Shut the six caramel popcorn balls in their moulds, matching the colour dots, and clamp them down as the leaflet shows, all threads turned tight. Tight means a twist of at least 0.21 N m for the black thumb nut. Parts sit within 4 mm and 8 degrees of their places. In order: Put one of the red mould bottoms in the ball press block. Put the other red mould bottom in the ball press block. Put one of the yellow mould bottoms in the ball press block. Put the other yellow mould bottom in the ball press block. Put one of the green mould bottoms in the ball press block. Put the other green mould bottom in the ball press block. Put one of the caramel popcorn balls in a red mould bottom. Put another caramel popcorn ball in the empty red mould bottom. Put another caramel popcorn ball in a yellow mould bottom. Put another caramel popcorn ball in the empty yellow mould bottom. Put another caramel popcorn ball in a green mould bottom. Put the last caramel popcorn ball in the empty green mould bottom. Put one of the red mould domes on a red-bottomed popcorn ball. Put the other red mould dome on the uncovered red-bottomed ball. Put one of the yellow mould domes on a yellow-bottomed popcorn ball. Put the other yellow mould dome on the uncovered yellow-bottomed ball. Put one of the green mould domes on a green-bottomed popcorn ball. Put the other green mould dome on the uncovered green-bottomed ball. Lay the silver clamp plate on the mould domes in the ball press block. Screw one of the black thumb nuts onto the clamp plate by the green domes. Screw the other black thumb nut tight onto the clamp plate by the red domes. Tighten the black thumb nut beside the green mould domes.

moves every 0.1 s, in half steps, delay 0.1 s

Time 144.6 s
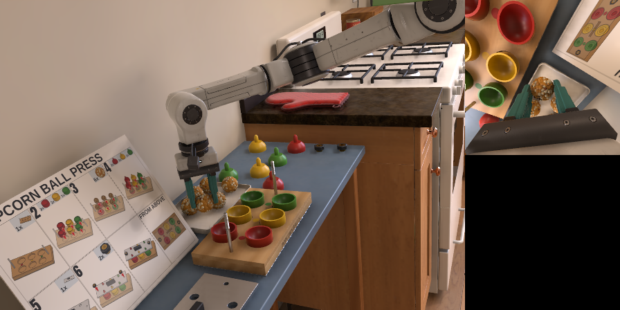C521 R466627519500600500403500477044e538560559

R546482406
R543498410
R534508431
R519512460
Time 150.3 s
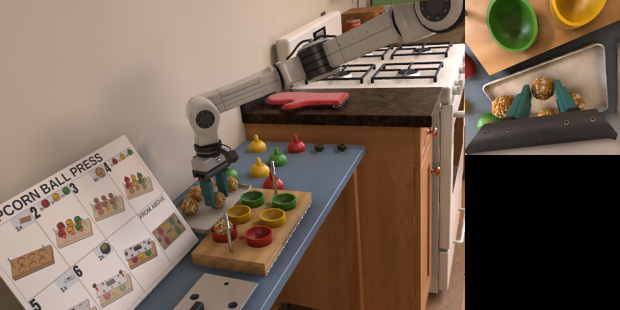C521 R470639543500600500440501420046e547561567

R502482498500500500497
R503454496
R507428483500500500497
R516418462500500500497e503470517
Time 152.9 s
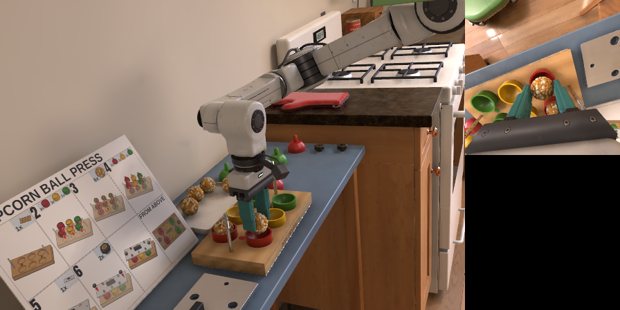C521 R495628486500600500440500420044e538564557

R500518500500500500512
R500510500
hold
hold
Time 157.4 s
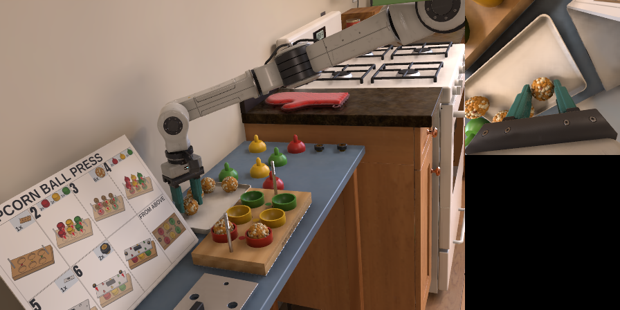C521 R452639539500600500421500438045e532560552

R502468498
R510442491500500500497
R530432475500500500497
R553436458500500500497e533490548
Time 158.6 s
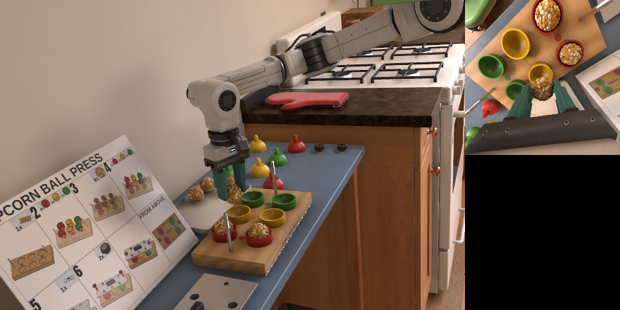C521 R484623513500600500422500438044e546558568

R507506495
R502502498
hold
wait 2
R500512500e503512496
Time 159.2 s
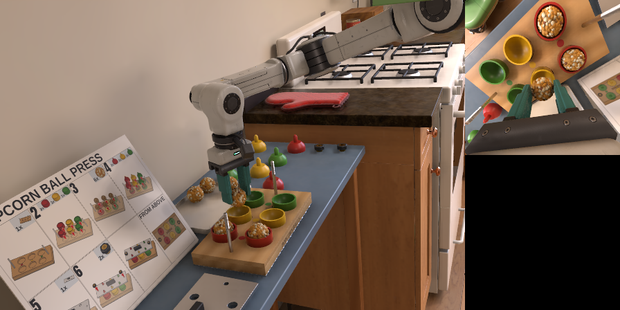C521 R485624512500600500421500438044e546559568

R498524500e503520492
R498530500
R500528500
R500526500
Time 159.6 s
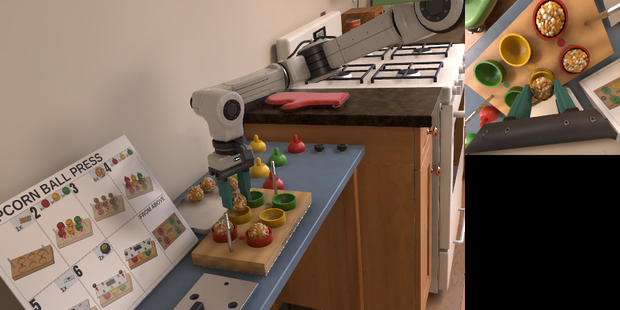C521 R485628512500600500421500438044e547562567

R500518500500500500512
R500510500
hold
hold
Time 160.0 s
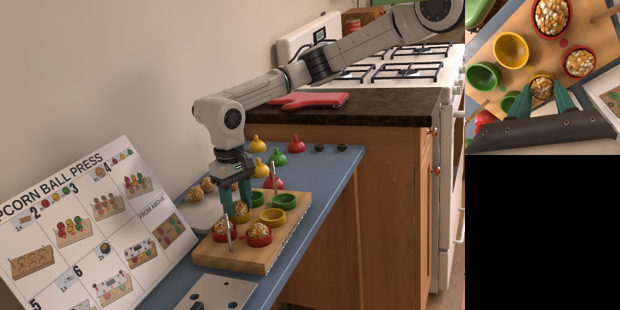C521 R485632512500600500422500438044e547564566

hold
hold
hold
hold
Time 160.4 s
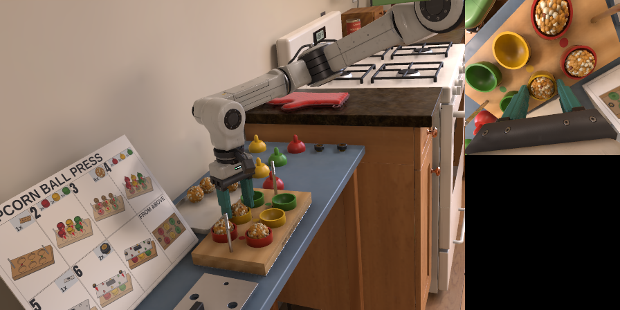C521 R485632512500600500422500438056e547564566

R500472502
R500450512500500500506
R495456546
R489480577500498500500
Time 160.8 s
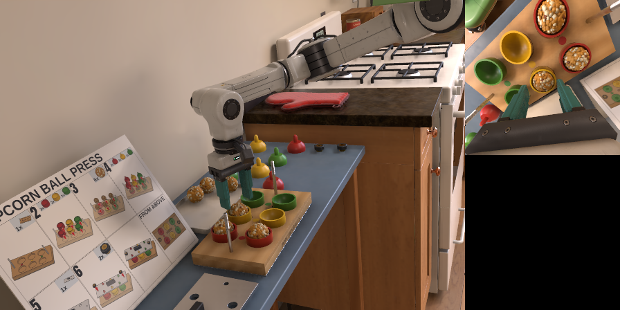C521 R485626514500600500422500438056e547561567

R488498597500496500500
R488508601500494500500e536498528
R487510603500494500500
R487510603500494500500
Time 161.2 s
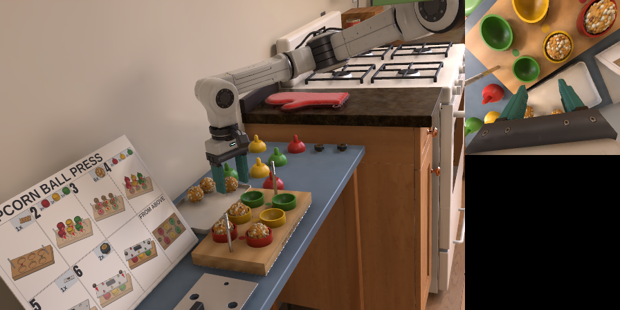C521 R482626535500600500424500435062e554558574

R487510603502494500500
R488510599502494500500
R490508586
R493508570500498502500
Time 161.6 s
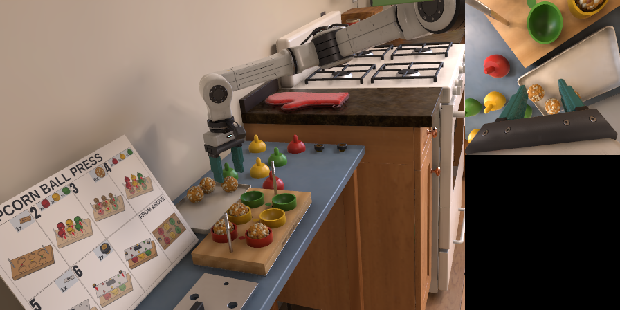C521 R480628557501600500426501432062e558557578

R495504544
R496502522
hold
hold
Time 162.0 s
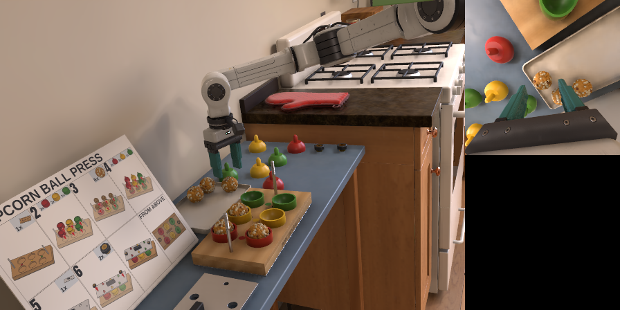C521 R479629565500600500427500432062e560556578

hold
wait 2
R500516500500500498497
R500532500
R500540498
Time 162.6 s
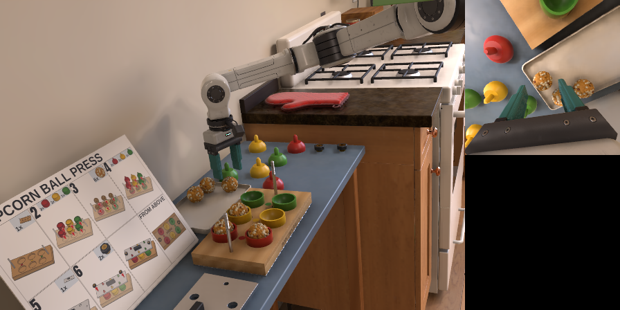C521 R479631565501600500427500432062e559557578

R502536500500498500497
R500526500
R500518500500500500497
Re503514494
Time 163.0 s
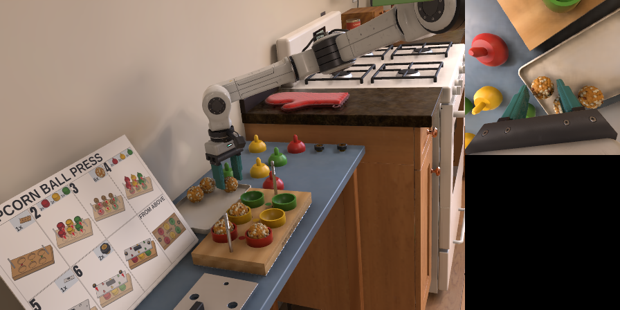C521 R479638565501600500427500431053e558560576

R500502500500500500497
hold
R500500500502500502497
hold
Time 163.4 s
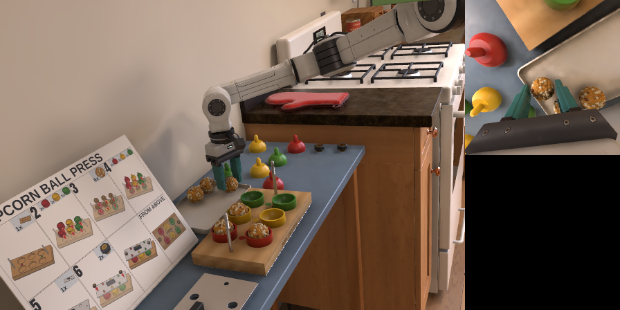C521 R479639565501600500427500431047e558562575

R502500500500500500497
hold
R500500500500500500497
hold
R500500500500500500497
R502480498500500500497
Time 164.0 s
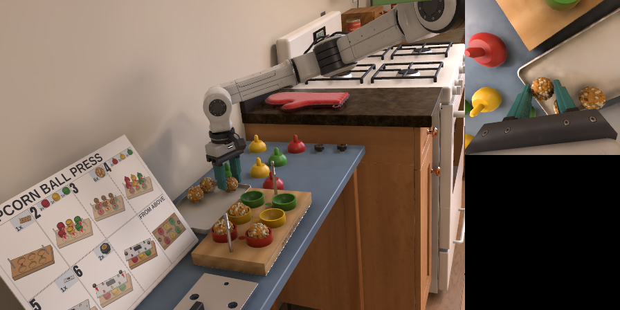C521 R479639565500600500427500431045e559562575

R503450496500500500497
R507428483
R517418460500500500497
R529432432
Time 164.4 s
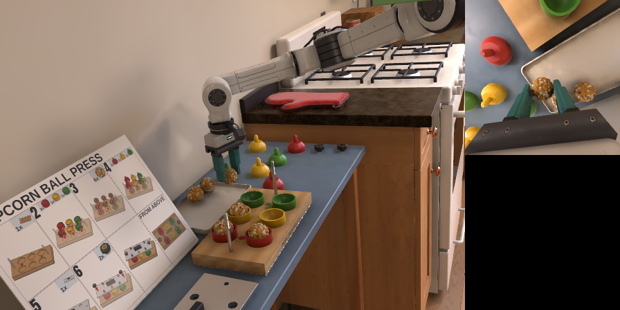C521 R480630563500600500427500431045e560558578

R538460413
R543484400
R543492396
R544496394e490518488
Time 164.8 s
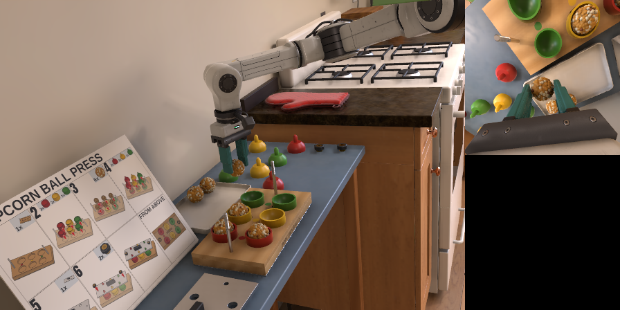C521 R487620546500600501427500431045e562554580

R543496396
R545498396
R545500396
R542508402
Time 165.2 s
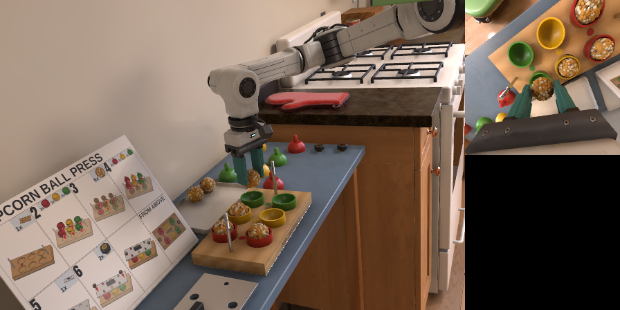C521 R496620524500600501427500431045e559557577

R537516411e475530470
R527518435
R516516464
R506510487
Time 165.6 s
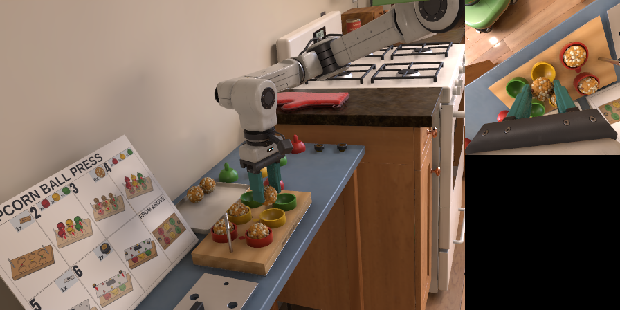C521 R503623505500600501427500431045e553562571

R503504496498500500500
hold
hold
R500500500
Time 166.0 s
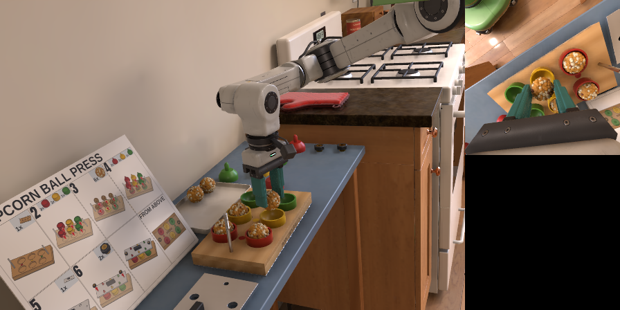C521 R504624503500600500427500431045e553564571

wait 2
R500500500
R500510500
R500524500
R500530500500502500500
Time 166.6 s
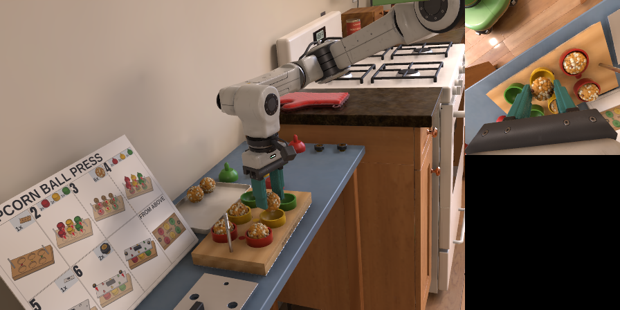C521 R504626503500600500427500431045e553564571

R500528500
R502522500
R502516500500500500511
R500510500
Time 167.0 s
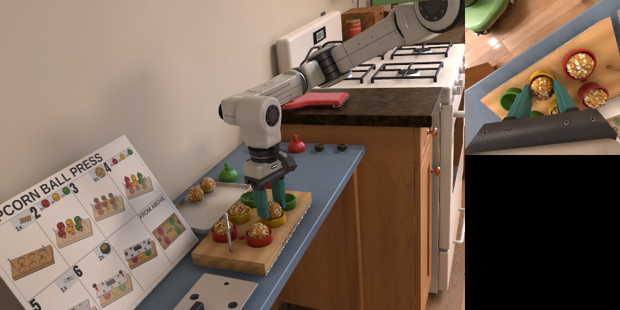C521 R504631503500600500427500432045e554566570

hold
hold
hold
hold
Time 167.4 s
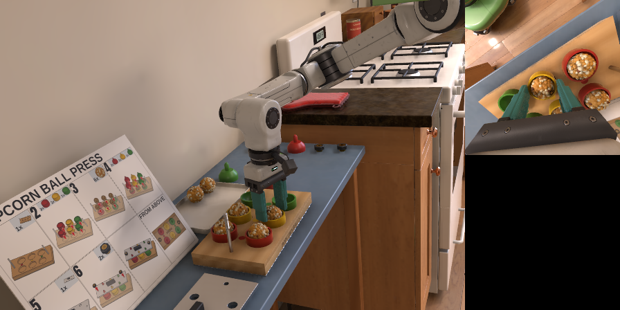C521 R504632503500600500427500432056e554567570

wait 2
R497470504500500500506
R488442510502502500500e492476509
R464448537504514503500
R439472563507526505500
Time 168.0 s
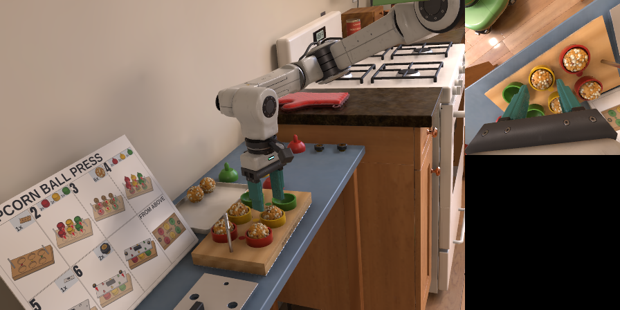C521 R502625505500600501426500433056e553564570

R424484579509534508500
R420488580509536508500
R420492582511536506500e485484495
R422492582511536506500
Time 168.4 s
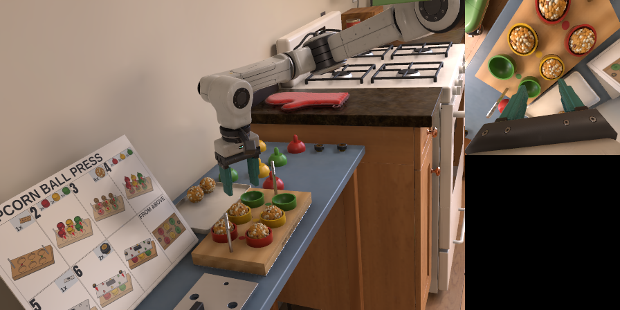C521 R486622522496600508411500454062e551559572

R422494582513536506500
R421496584513536506500
R422502581513536504500
R426512581513536504500
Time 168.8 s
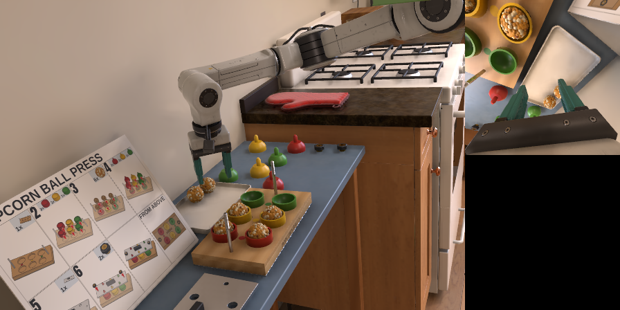C521 R470621540497598518402500480062e546555569

R434528572512534502500
R444538560510528502500
R466534537506516501500
R483522517
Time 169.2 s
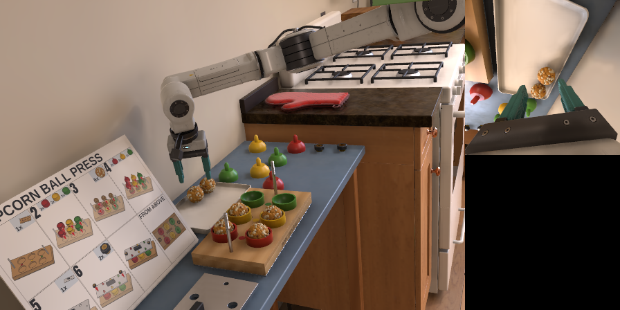C521 R457627555501597525400501502062e536553560

R493512505502500502500
hold
hold
hold
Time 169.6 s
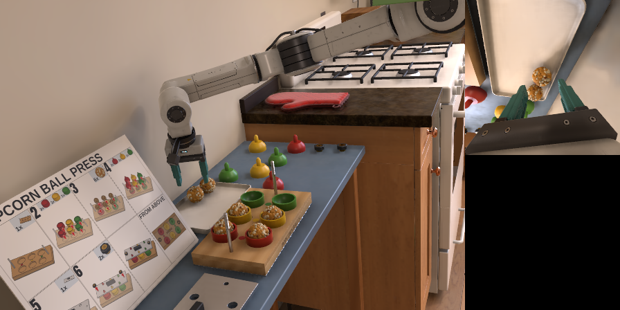C521 R455629556501597526400500503062e534554558

hold
R500516500500500500497
R500534500
R500540498
R500536498
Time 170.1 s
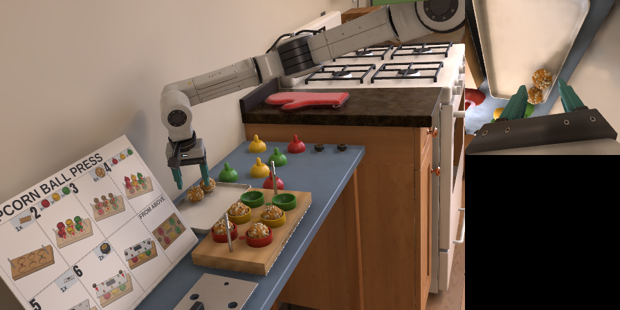C521 R455633556501597526400500503062e534556556

R500528500
R500518502500500500497
R500508500
R500502498500500500497
